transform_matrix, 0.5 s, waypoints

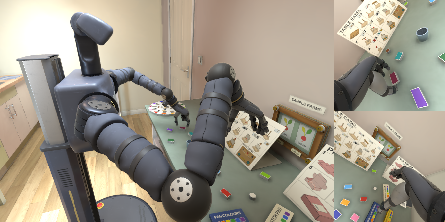R 521 -282 291, 0 0 -100, 100 0 0, 96, tips 15 -12 123, 21 106 124, 4 106 125, -13 107 122, -28 104 102. L 500 259 41, 0 0 -100, -85 52 0, 34, tips 15 -12 124, 15 -80 126, 6 -43 74, -9 -40 65, -22 -39 60. Base. Camera 158 -736 604, 21 89 -41, 97 -24 -2
right matrix: 0.000 1.000 0.000 0.521 1.000 0.000 0.000 -0.282 0.000 0.000 -1.000 0.291; gripper: 0.096; thumb: 0.015 -0.012 0.123; index: 0.021 0.106 0.124; middle: 0.004 0.106 0.125; ring: -0.013 0.107 0.122; little: -0.028 0.104 0.102
left matrix: -0.522 -0.853 -0.001 0.500 -0.853 0.522 0.004 0.259 -0.003 0.002 -1.000 0.041; gripper: 0.034; thumb: 0.015 -0.012 0.124; index: 0.015 -0.080 0.126; middle: 0.006 -0.043 0.074; ring: -0.009 -0.040 0.065; little: -0.022 -0.039 0.060
base: 0.000 0.000 0.000

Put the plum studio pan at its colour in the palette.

left matrix: -0.522 -0.853 0.001 0.503 -0.853 0.522 0.003 0.260 -0.003 0.001 -1.000 0.035; index: 0.015 -0.081 0.126; middle: 0.006 -0.043 0.073; little: -0.021 -0.039 0.059
